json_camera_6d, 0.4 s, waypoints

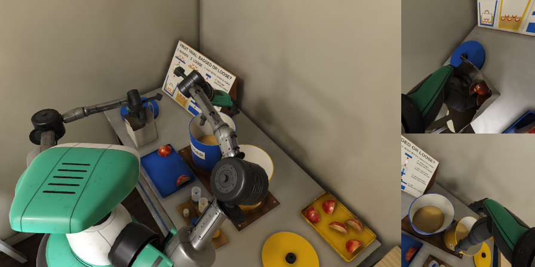R 54 -62 1010, 1 67 75, 82 -43 37, 96, tips 15 -12 123, 21 106 124, 4 106 125, -13 107 122, -28 104 102. L -275 -55 1397, 6 77 64, 33 59 -74, 38, tips 15 -19 124, 24 -73 126, 7 -72 126, -10 -42 56, -22 -42 51. Base. Camera 1898, 0 -65 -76
{"right": {"position": [0.054, -0.062, 1.010], "rotation": [-0.566, -0.611, 0.553, 0.824, -0.428, 0.371], "gripper": 0.096, "thumb": [0.015, -0.012, 0.123], "index": [0.021, 0.106, 0.124], "middle": [0.004, 0.106, 0.125], "ring": [-0.013, 0.107, 0.122], "little": [-0.028, 0.104, 0.102]}, "left": {"position": [-0.275, -0.055, 1.397], "rotation": [0.942, -0.255, 0.219, 0.331, 0.588, -0.738], "gripper": 0.038, "thumb": [0.015, -0.019, 0.124], "index": [0.024, -0.073, 0.126], "middle": [0.007, -0.072, 0.126], "ring": [-0.010, -0.042, 0.056], "little": [-0.022, -0.042, 0.051]}, "base": [0.000, 0.000, 0.000]}

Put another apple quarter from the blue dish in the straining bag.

{"right": {"position": [0.054, -0.062, 1.010], "rotation": [-0.566, -0.611, 0.553, 0.824, -0.429, 0.370], "gripper": 0.096, "thumb": [0.015, -0.012, 0.123], "index": [0.021, 0.106, 0.124], "middle": [0.004, 0.106, 0.125], "ring": [-0.013, 0.107, 0.122], "little": [-0.028, 0.104, 0.102]}, "left": {"position": [-0.261, -0.110, 1.310], "rotation": [0.967, -0.197, 0.164, 0.254, 0.645, -0.721], "gripper": 0.050, "thumb": [0.015, -0.013, 0.124], "index": [0.024, -0.079, 0.126], "middle": [0.007, -0.079, 0.126], "ring": [-0.010, -0.040, 0.064], "little": [-0.021, -0.039, 0.057]}, "base": [0.000, 0.000, 0.000]}
